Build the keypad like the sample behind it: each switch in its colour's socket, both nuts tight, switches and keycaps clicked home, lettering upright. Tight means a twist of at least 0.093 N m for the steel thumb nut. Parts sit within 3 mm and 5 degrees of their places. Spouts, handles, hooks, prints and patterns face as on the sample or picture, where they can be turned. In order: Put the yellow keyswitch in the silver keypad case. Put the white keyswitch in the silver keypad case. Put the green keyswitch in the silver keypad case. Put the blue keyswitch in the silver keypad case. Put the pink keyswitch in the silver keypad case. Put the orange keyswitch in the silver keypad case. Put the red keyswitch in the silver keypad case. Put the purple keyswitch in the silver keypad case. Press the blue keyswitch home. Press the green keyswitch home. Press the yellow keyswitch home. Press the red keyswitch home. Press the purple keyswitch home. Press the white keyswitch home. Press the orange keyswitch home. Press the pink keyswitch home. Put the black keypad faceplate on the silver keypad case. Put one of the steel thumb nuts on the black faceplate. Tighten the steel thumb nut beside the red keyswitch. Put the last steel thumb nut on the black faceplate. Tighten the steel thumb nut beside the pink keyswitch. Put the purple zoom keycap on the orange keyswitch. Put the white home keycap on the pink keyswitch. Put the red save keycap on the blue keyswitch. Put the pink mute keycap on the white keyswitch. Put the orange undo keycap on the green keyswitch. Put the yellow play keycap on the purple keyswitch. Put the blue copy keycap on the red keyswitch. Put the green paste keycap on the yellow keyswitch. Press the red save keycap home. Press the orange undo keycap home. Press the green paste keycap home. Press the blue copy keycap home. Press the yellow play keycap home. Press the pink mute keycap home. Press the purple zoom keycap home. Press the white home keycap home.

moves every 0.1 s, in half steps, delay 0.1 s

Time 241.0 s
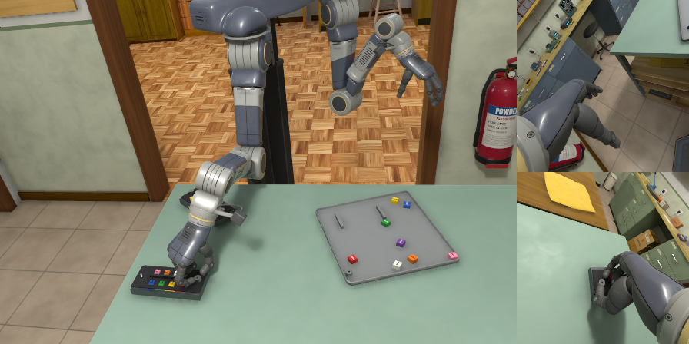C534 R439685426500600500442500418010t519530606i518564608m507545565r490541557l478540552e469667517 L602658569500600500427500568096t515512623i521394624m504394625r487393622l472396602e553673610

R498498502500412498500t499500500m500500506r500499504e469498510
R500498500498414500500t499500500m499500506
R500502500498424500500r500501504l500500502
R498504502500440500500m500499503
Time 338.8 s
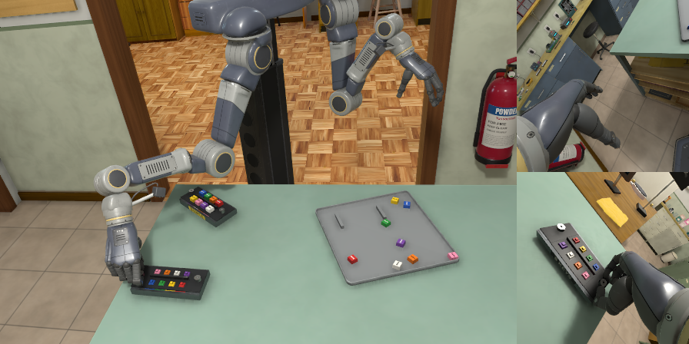C534 R404687433500600500519500402010t518529606i518565608m507543574r490540566l479539559e447657511 L602658569500600500427500569096t515512623i521394624m504394625r487393622l472396602e553673610

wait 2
Rt500505500i500495500
hold
Ri500495500
Rt500498500i501495500
Ri500497500
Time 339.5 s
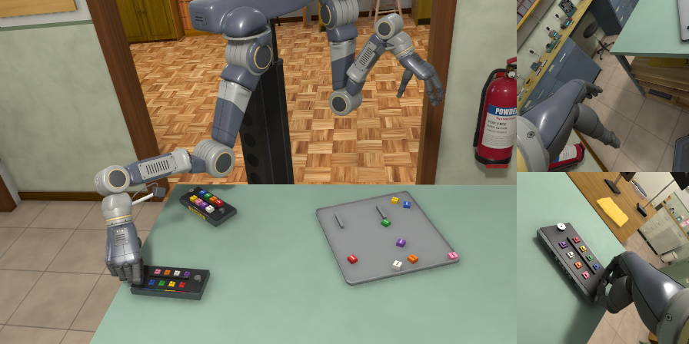C534 R404687433500600500519500402004t518533607i518560608m507543574r490540566l479539559e447657511 L602658569500600500427500569096t515512623i521394624m504394625r487393622l472396602e553673610

Rt500504497i501494497m500500499r500500499l500500499
Rt501512494i502489493m500500497r500500497l500500497
Rt501511495i502491494
R500498504500504500500t501508497i502492496m500500497r500500497l501501497
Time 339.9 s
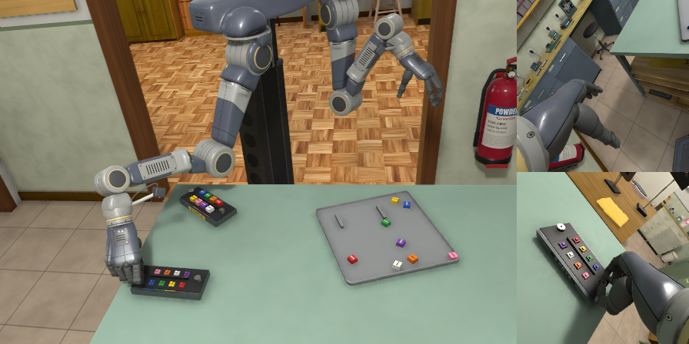C534 R404687433500600500519500402003t518533606i518559608m507543572r490540564l478539557e447657511 L602658569500600500427500569096t515512623i521394624m504394625r487393622l472396602e553673610

R500498504500510500500m500500497r500500497l501501498
R500498504500526500500m500500497l501501498
R500498504500546500500i501491495m500500497r500500497l500500498
R500500504500560500500t501508496i501489494m500500497l500500498
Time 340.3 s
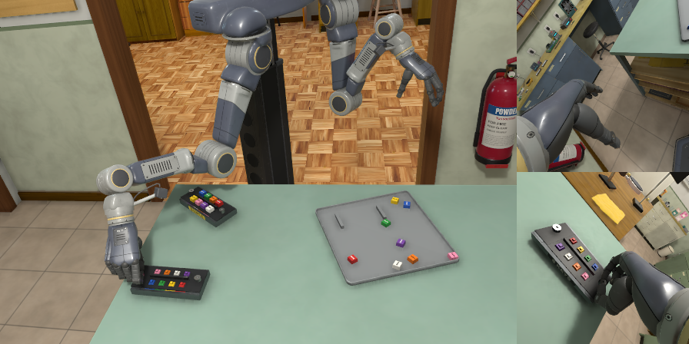C534 R404687433500600500504500400003t518534606i519559608m507543569r490540561l479540555e451660512 L602658569500600500427500569096t515512623i521394624m504394625r487393622l472396602e553673610

R500500504498568500500t501510495i502488493m500500497r500501497l500500498
R500498504500570500500t501512494i503486492m500500497l500501498
R500498504500570500500t501514493i503485491r500501498
R502498504500572500500t501516492i502483489m500501498r500501498l500501499
